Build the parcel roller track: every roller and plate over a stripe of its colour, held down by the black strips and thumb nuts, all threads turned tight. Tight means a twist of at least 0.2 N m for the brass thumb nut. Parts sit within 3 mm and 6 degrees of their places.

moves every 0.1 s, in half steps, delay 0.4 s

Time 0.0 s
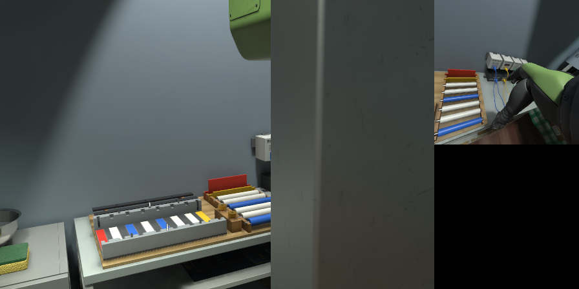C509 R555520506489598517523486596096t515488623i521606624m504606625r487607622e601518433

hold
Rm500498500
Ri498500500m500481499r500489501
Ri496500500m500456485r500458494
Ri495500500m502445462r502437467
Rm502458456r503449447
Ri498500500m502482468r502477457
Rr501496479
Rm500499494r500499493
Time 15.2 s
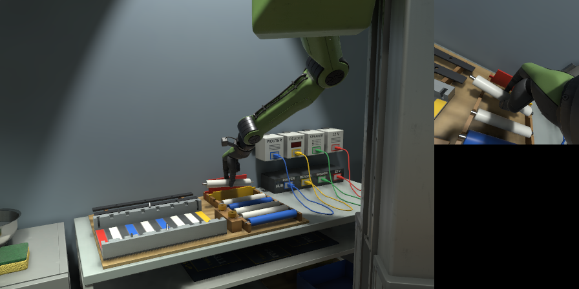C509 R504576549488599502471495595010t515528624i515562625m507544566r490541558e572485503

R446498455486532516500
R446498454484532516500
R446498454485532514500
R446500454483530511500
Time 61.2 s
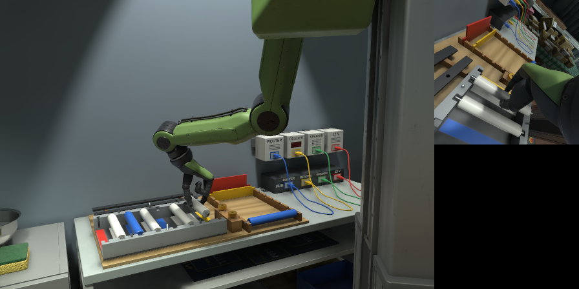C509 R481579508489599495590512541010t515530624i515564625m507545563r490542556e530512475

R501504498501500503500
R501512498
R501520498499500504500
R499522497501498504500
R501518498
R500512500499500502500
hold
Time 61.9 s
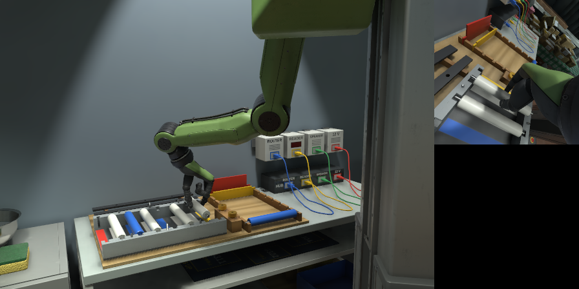C509 R481581508487599495590514541010t515530624i515564625m507545563r490542556e531512474

hold
hold
hold
hold
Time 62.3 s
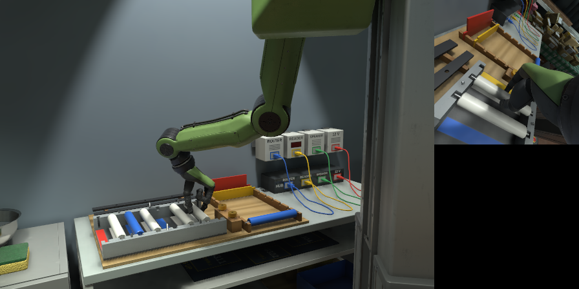C509 R481585507485599495590516542010t515530624i515564625m507545563r490542556e531512474

R501502498t500507498i501493498
R500506500t501500500i500499500
R500504500t500498500i500502500
Rt500497500i500503500
Rt500497500i500503500
hold
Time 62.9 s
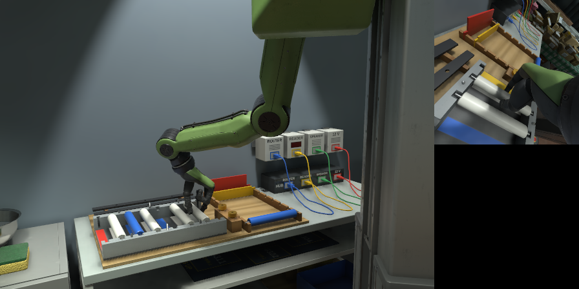C509 R481585507485599494590516542010t515529624i515564625m507545563r490542556e531512474

R502494501m500499504r500499504
R502486501501500498500m500500506r500499505
R504472501501500496500m500500506r500499505
R509460503503496497500m500501504r500499505
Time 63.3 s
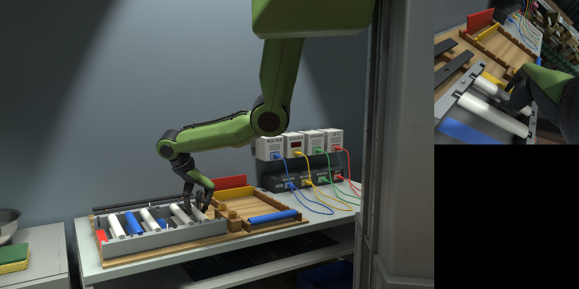C509 R480586507485599494590516542015t515526625i515567626m507545563r490542556e530512474

R521462507503490497500m500500502r500499505
R531470509503482499500m500500502
R541484510503474503500
R547496510504466506500m500500502
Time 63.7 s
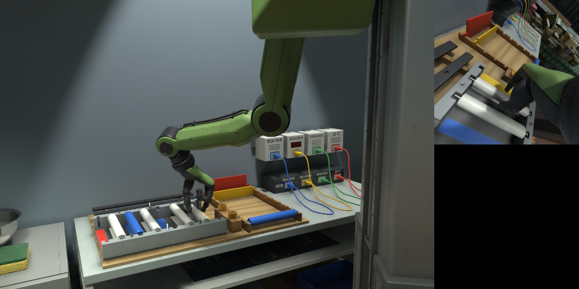C509 R481582508486599495590514542016t515525625i515568626m507545569r490541561e531512474

R548502508502462505500
R546504508502462505500m499500502
R546506508503462503500
R544506507501462503500m500499501
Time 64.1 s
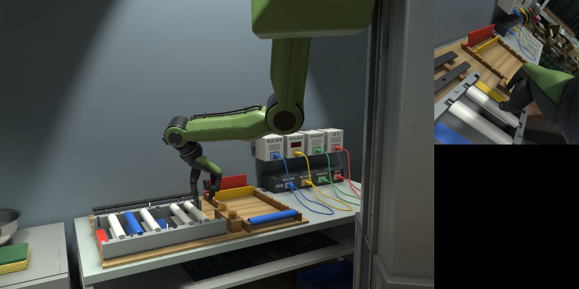C509 R487576510487599496583513554016t515525625i515568626m507545571r490540566e542511477

R542504506502462501500m500499501
R543504504500462500500
R542506502501462498500
R542506502499462497500
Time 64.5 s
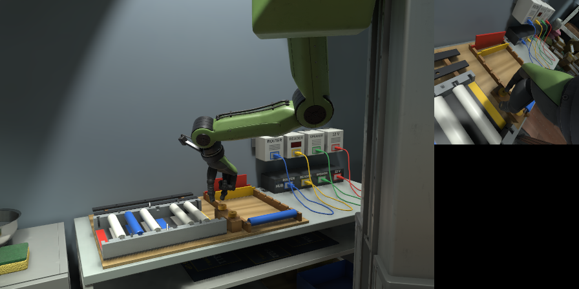C509 R498577511485599494564514575016t515525625i515568626m506544573r490540566e559508479

R542504500499462497500
R541504497499462497500
R541504497497462497500
R539506497497462497500
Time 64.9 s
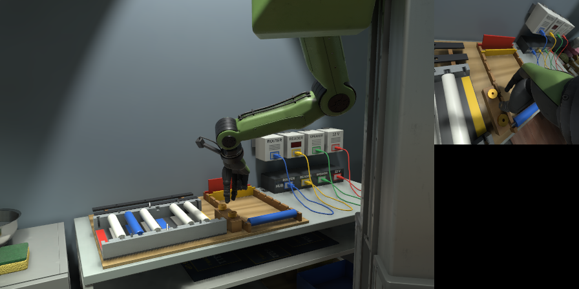C509 R507578512488599490539514591016t515525625i515568626m506543574r490540566e572501483

R540506495498462495500
R541506493496462494500
R542506489495462496500
R544506490495464496500
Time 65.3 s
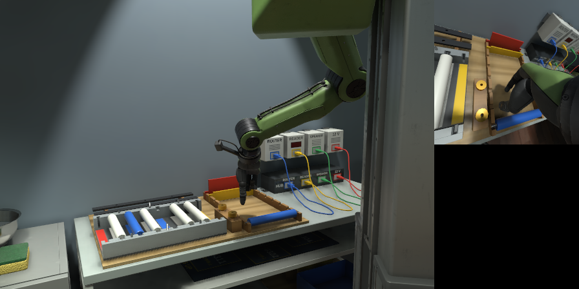C509 R517579512494599486512514598016t515525625i515568626m506543574r490540566e582492487

R543504487495466496500
R536504487495468496500
R527504490497476497500
R519502494498486499500
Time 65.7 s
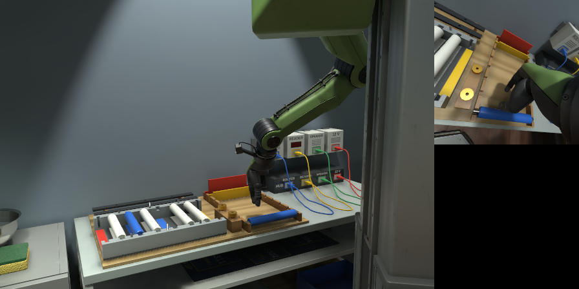C509 R526580511502598483483517597016t515525625i515568626m506543574r490540566e589483490

R510502495498494499500
hold
hold
hold
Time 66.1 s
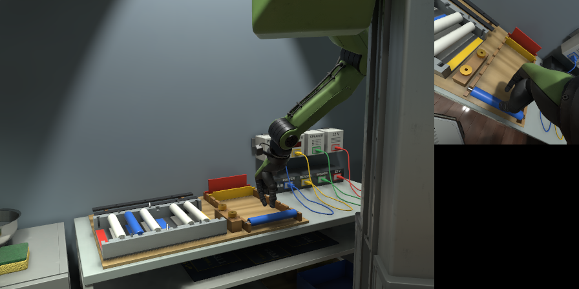C509 R534581508509598481462521590016t515525625i515568626m506543574r490540566e593477492

hold
R501508498t500498500i500502500
R501518496
R503528492t500499500
R503534491498500499500
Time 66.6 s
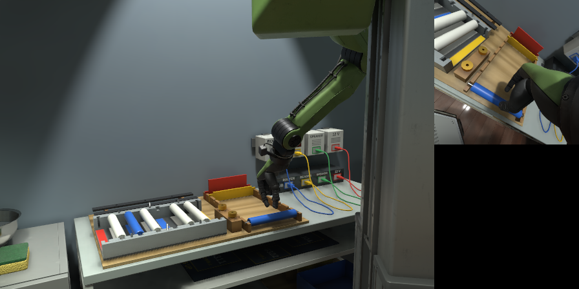C509 R535581508509598480460522589016t515525625i515568626m506543574r490540566e593476492

R502528494
R501518496
hold
hold
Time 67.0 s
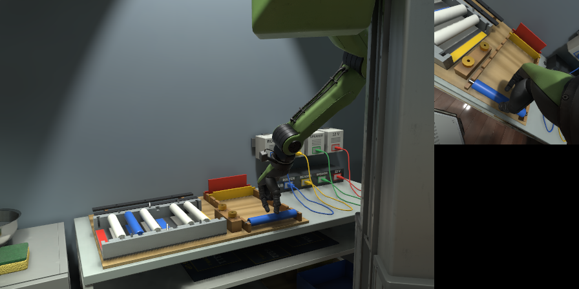C509 R536586507510597480460523589018t515524625i515570626m506544574r490540566e593480489

hold
R502502501t500506500i500494500
R502504501
Rt500506500i500494500
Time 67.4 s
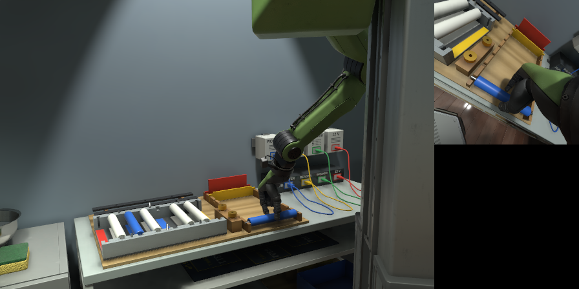C509 R536590506510597479460523589018t515524625i515570626m506544574r490540566e593484485

R500502500t500500499i500494500
Rt500503499i500496499
Rt501509498i501491497m500500498r500500499
R500500500t502515496i502488495m500500497r500500497
Rt502517496i502487496m500500497
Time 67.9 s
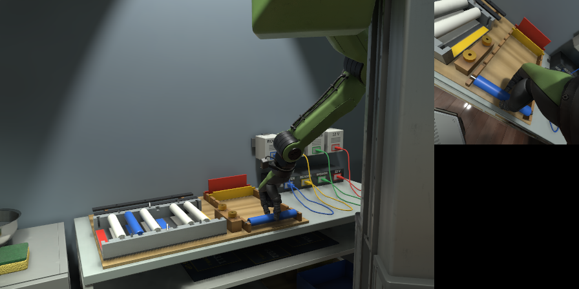C509 R536590506510597479460523589012t515528625i515565626m506543574r490540566e592484485

R500494500m500500497r500500497
R500486500t501515496m500500497r500500497
R499474502i502486496m500500497
R499462504500502500500i502485495m500500497r500500497
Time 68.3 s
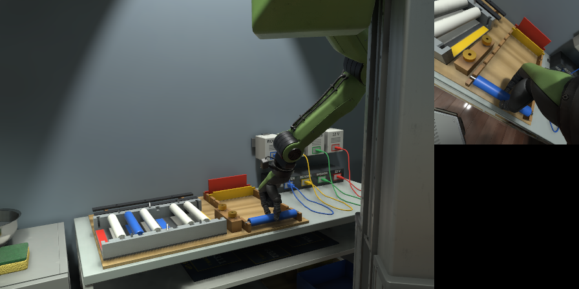C509 R536590506510597479460523589010t515528624i515563625m506544572r490540564e592484485

R491452514504506499500
R483448524507510498500m500500497r500501497
R475456534511516500500
R472466539513520498500m500500497r500501498
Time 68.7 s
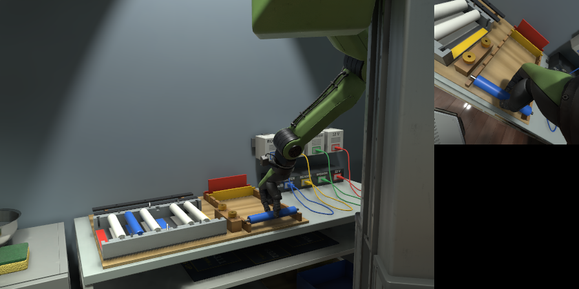C509 R536587506510597479460523589009t515529624i515564626m506544569r490540561e593481487

R475476534511516500500
R486486523508512501500
R493494513m500501499r500501499
hold
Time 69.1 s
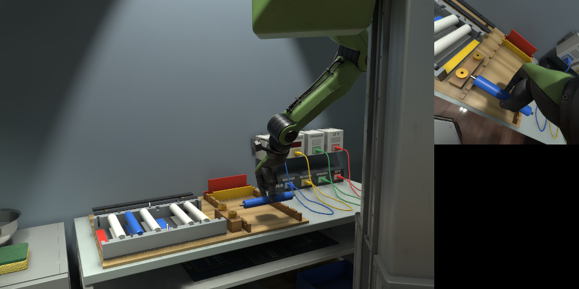C509 R533577512509598483467519593010t515529624i515563625m506544566r490541558e591474496

hold
hold
B500500505
B500500519
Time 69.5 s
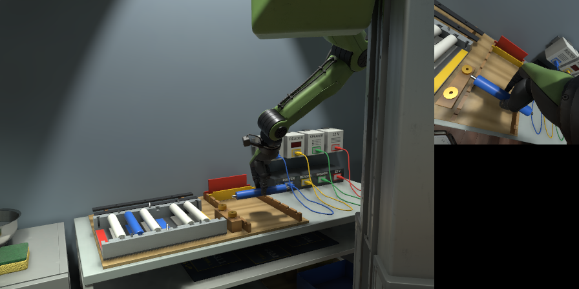C509 R529574517508599488476513596010t515529624i515563625m506544563r490542556e589474499

R499498497 B500500538
B500500551
R496500499 B500500553
B500500546
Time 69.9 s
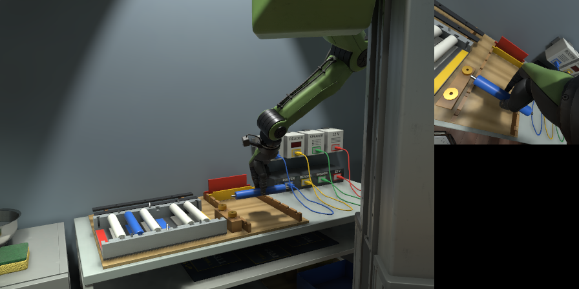C509 R528574517508599489475513596010t515529624i515563625m506545563r490542556e588474499

B500500530
B500500511
R504498499
hold
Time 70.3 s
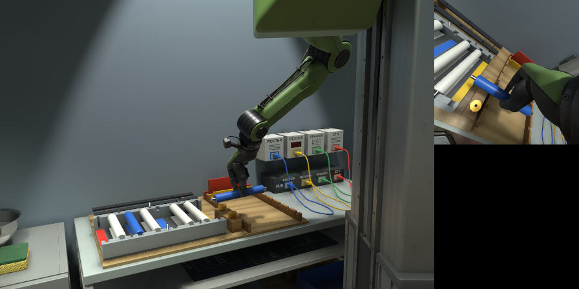C509 R511574513509599490461513591010t515529624i515563625m506545563r490542556e574474504

hold
hold
hold
hold
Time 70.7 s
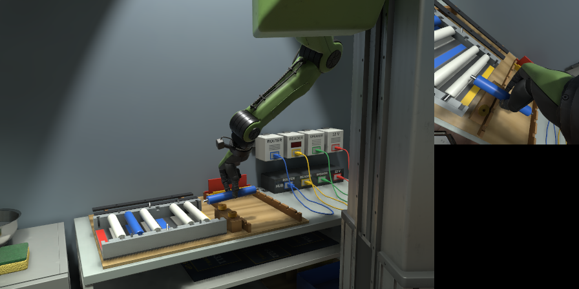C509 R507574512510599490458513590010t515529624i515563625m506545563r490542556e569474505

R493494502502504501500
R486490504503510503500
R475486506504518506500
R466484505506526508500
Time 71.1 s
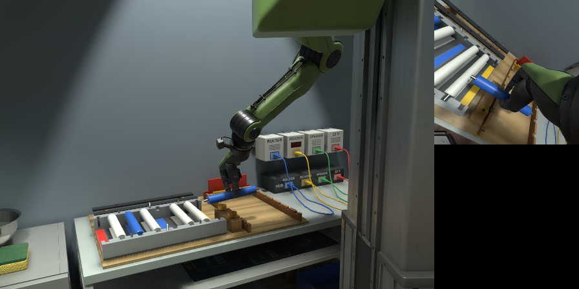C509 R507574512510599490458513590010t515529624i515563625m506545563r490542556e569474505

R465488504506532508500
R465492504505536510500
R465494503505538510500
R466496501503536510500
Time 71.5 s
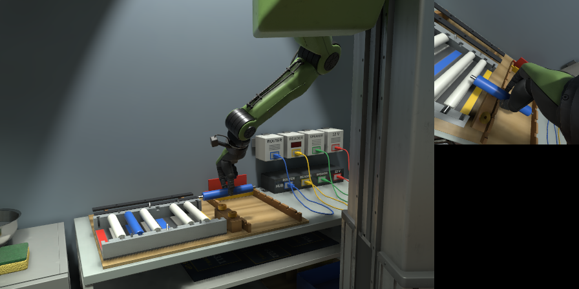C509 R503572513506600492467509594010t515529624i515563625m506545563r490542556e568476505

R467498497501536509500
R468498495501538509500
R466500494501538509500
R467502493500538506500
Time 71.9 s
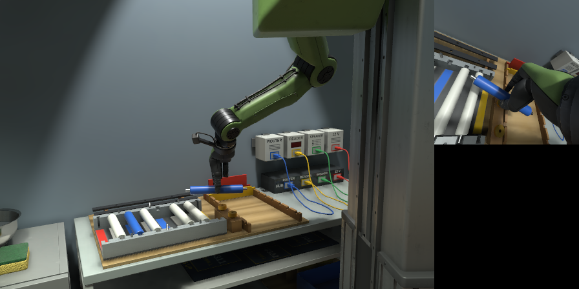C509 R495570514496600495493505600010t515529624i515563625m506545563r490542556e564484501

R468502489501536504500
R466502488499536504500
R465504486499538504500
R465506486497538501500
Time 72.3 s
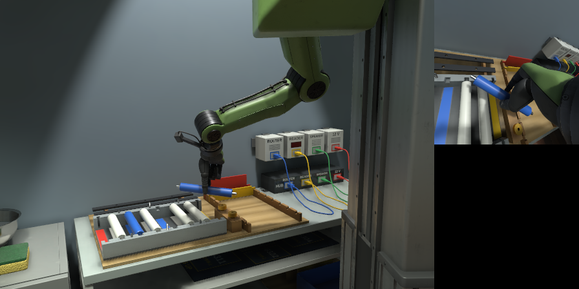C509 R487570513489599498521505598010t515529624i515563625m506545563r490542556e558493495

R465508484497538497500
R464508481497538497500
R462508480498538495500
R462510480496536492500
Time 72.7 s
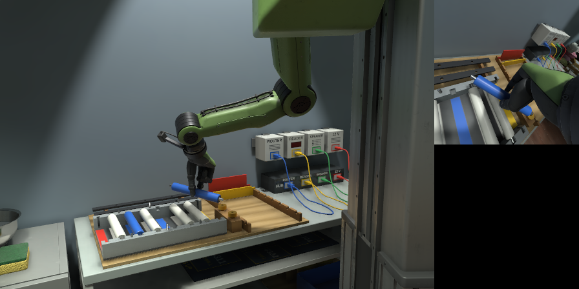C509 R480571510486599500548507588010t515529624i515563625m506545563r490542556e548502488

R459512477496536492500
R458514475496536492500
R456518474494532492500
R460520475496528492500
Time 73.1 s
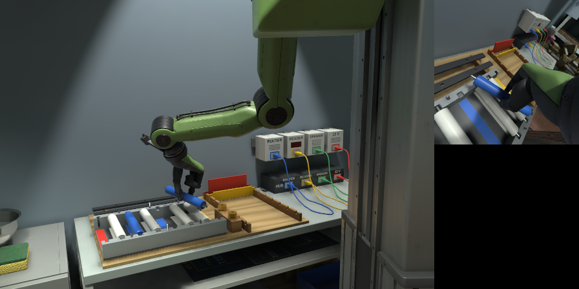C509 R471574506490600501574506567010t515529624i515563625m506545563r490542556e529509480

R471516479498520495500
R482510485499512497500
R492504493
R497502497
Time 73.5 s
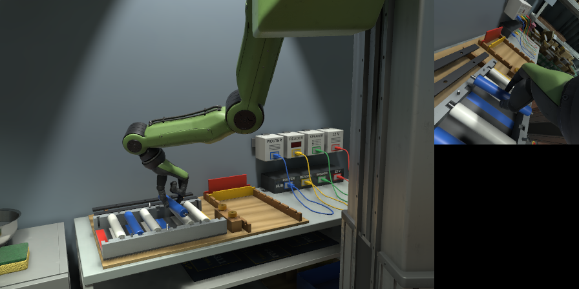C509 R463577501496600499587504549010t515529624i515563625m506545563r490542556e515510474

hold
R498500499500500500500
Rt500514496r500501500
hold
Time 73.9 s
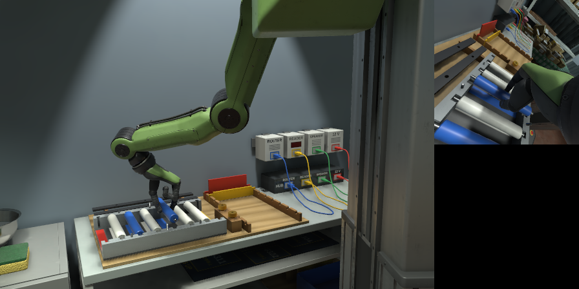C509 R460579498498600499591503542010t515529624i515563625m506545563r490542556e506509471

R501498498
hold
hold
hold
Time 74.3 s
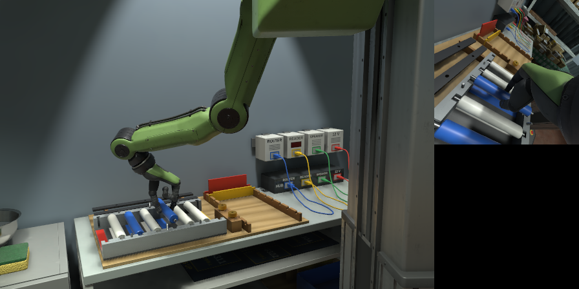C509 R459580498498600499591503542010t514529624i515563625m506545563r490543556e505509471

R500506500
R500512500501502503500
R500520500
R503524499499502502500
R501518498
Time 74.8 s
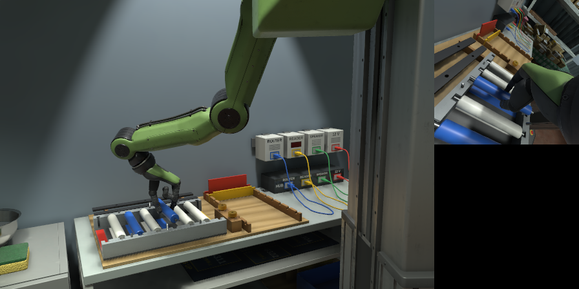C509 R460579498497600499591503542010t514529624i515563625m506545563r490543556e506509471

R500512500
hold
hold
hold
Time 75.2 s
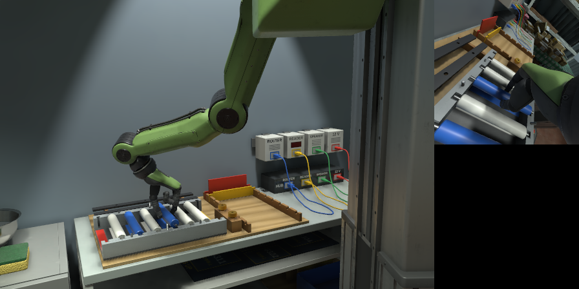C509 R460584498496600499591504540010t514529624i515563625m506545563r490543556e505509470

hold
hold
R500504500t501507498i501493498
R500506500499500502500t501500500i500499500
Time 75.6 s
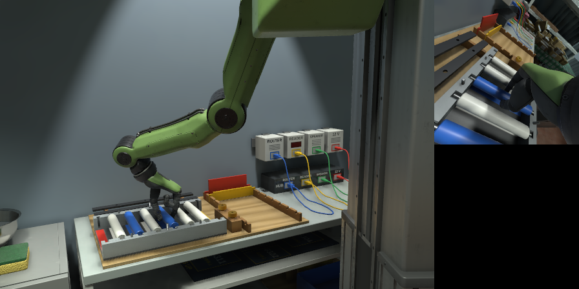C509 R460585498496600498591505540010t514529624i515563625m506545563r490543556e504509470

Rt500499500i500502500
Rt500498500i500503500
Rt500497500i500503500
hold
R501494498501500498500t500499500m500499503r500499502
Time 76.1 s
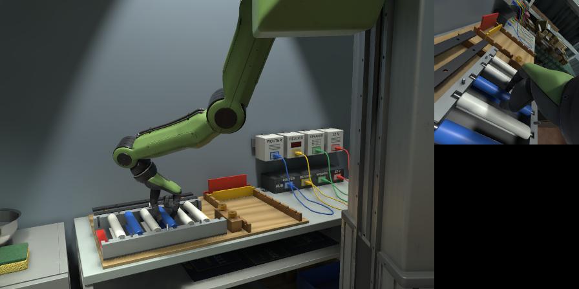C509 R460586498495600498591505540011t514528624i515564625m506545563r490543556e504509470

R501484498i500501500m500499506r500498506
R502468501503500497500t501500500r500497507
R502456501504500495500r500498506
R500458500m500500502r500499504
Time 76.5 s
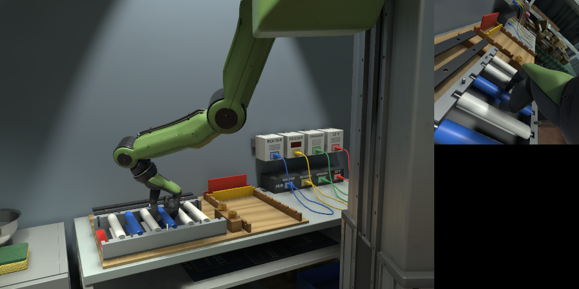C509 R460586498495600498591505540016t514525624i515567626m506545563r490543556e504509470

R500468500501500496500m500500502r500500503
R500482500m500500502
Rm500500502
R500500500m500500502
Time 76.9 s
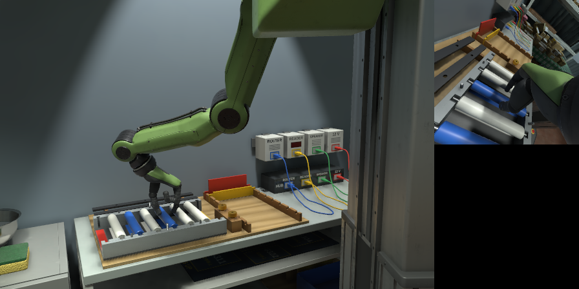C509 R460580498497600500592503540016t515525624i515569626m506544569r490540563e506509471

Rm500500502
Rm500500502
Rt500496501i500505501m499500505
Rt500485502i501516502m499501520
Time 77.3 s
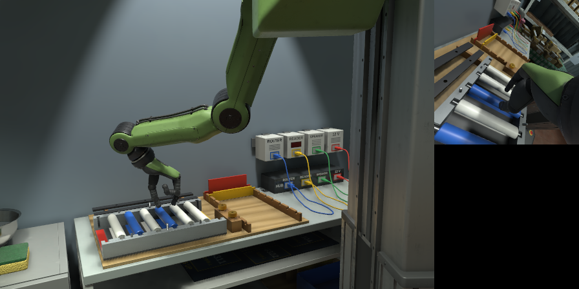C509 R460575498499600500592501540016t515525624i515569626m507543571r490540566e506509472

Rt500472501i504528501m498528545
Rt500469498i507527499m498553547
Rt500477497i506520497m501554530
Ri505510497m502538508
Rm502518500
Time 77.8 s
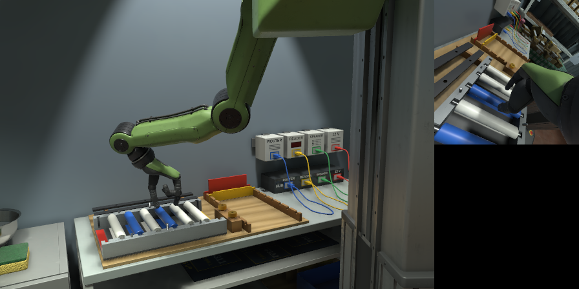C509 R460575498499600500592501540030t515516626i516579627m506543586r490540566e506509472

hold
Rt500499500
hold
Rt500509501i500493501m500496499
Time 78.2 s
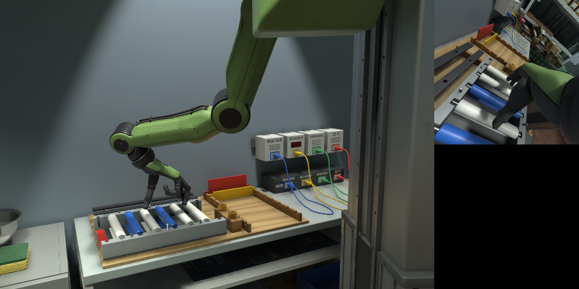C509 R460575498499600500592501540096t515489623i523604625m506601626r490540566e506509472

R504500508500496500500t500516501i500484501m500488499
R510498519500490500500t500513501i500485501m500489500
R520498533499482497500t500512500i500488500m500487500
R528498546498476495500t500513500i500488500m500488500
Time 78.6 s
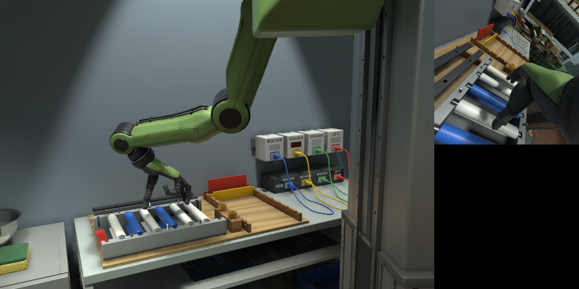C509 R460575498499600500592501540096t515488623i524605624m506606626r490540566e506509472

R534496559498470493500t500513500i500488500m500488500
R537496564499466491500t500512500i500488500m500488500
R538496562497466490500t500510500i500488500m500488500
R538496562499466491500t500509500i500488500m500488500
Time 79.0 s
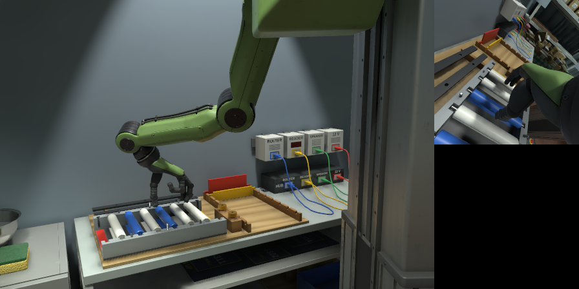C509 R463575503500600499587500549069t515505624i524587625m506591625r490540566e510509474

R536496559499466491500t500509500i500489500m500488500
R535496557500464489500t500510500i500495500m500489500
R534496554498466489500t500503500i500497500m500495500
R532496554500466489500t500504500m500496500
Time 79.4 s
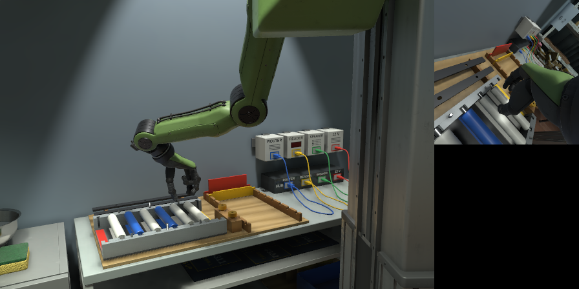C509 R471574517507600498572496569039t515520624i524571625m506576625r490540566e518507482

R530496553500466487500t500503499i500497499m500498499
R531496551498466487500t500502500i500499500m500499500
R531496549499468485500t501504499i500498499m500498499
R531496549499468485500t500499500i500501500m500501500
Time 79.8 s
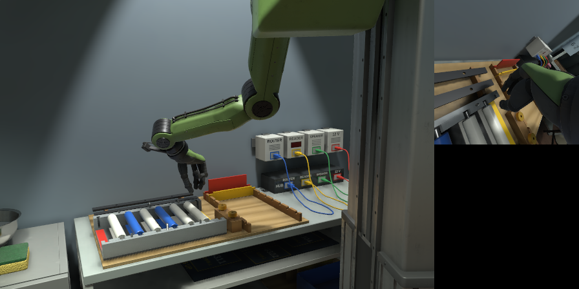C509 R479574529515599500551492586021t515528625i524564626m506564625r490540566e526503490

R531496551499468485500t500499500m500500501
R529498550499468485500t500499501m500501501
R530498549498468482500
R530496549498468482500
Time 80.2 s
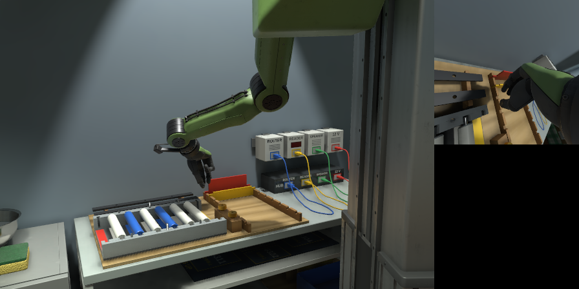C509 R486573541525597505526489596015t515532624i524562625m506562625r490540566e532499496

R529496550500468483500
R531496551498470482500
R529498550498470480500
R527498550498470480500
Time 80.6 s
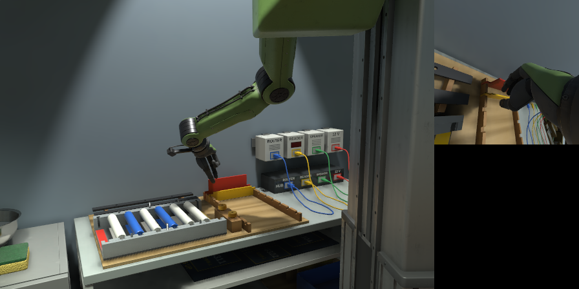C509 R493573552536593511501488599017t515531625i524563625m506563626r490540566e537494500

R526498547498472482500
R525496543499476485500
R518496532500484489500
R510496519500490494500
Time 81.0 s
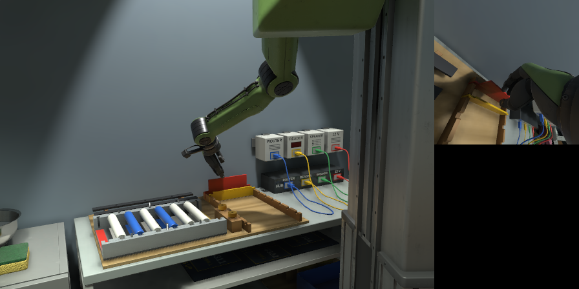C509 R500572564545587519476491597017t515531625i524563625m506563626r490540566e540490504

R504496508499494496500
R501498503
hold
hold
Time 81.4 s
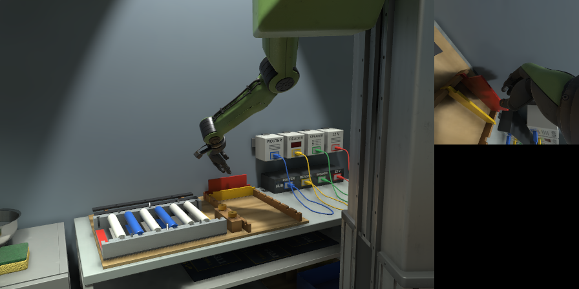C509 R505572572551582526460496592017t515531625i524563625m506563626r490540566e541487507

hold
R502508501
R501520503496500499500
R499532502492500497500
R499536502492500497500
R500530500492500497500
